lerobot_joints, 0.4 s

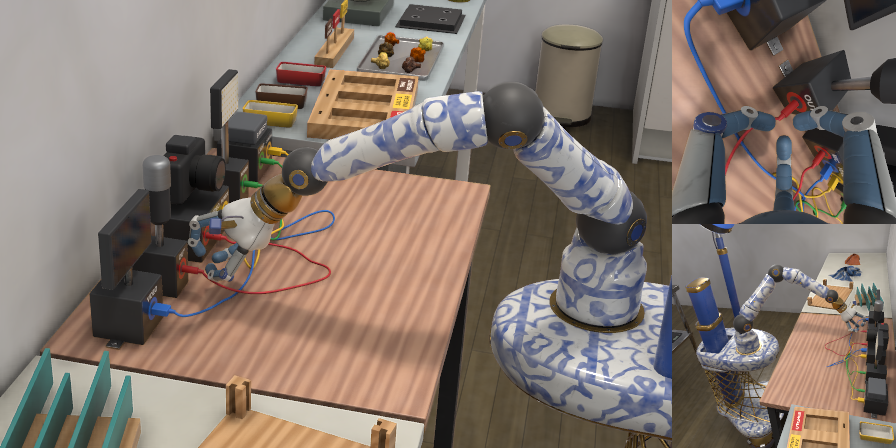R joints -52 42 -45 90 36 20 54, 696 187 63, 66 0 -75, 40 -85 35, 22, tips 0 -19 132, 17 10 133, -16 9 132. Torso joints 409. Base. Camera 135 1695 989, 20 -86 -47, -97 -24 3
{"j1.pos": -52.0, "j2.pos": 42.3, "j3.pos": -45.2, "j4.pos": 90.4, "j5.pos": 36.0, "j6.pos": 20.2, "j7.pos": 53.7, "grip.pos": 16, "thumb_x.pos": 0.0, "thumb_y.pos": -19.1, "thumb_z.pos": 132.5, "index_x.pos": 17.1, "index_y.pos": 9.8, "index_z.pos": 132.8, "middle_x.pos": -16.2, "middle_y.pos": 9.4, "middle_z.pos": 132.1, "t1.pos": 409.4, "forward.pos": 0.0, "left.pos": 0.0, "turn_left.pos": 0.0}

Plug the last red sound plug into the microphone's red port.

{"j1.pos": -53.5, "j2.pos": 41.2, "j3.pos": -46.5, "j4.pos": 91.4, "j5.pos": 35.3, "j6.pos": 20.8, "j7.pos": 54.3, "grip.pos": 15, "thumb_x.pos": 0.0, "thumb_y.pos": -19.1, "thumb_z.pos": 132.4, "index_x.pos": 16.9, "index_y.pos": 9.5, "index_z.pos": 132.7, "middle_x.pos": -16.8, "middle_y.pos": 9.8, "middle_z.pos": 132.8, "t1.pos": 409.4, "forward.pos": 0.2, "left.pos": 0.0, "turn_left.pos": 0.0}
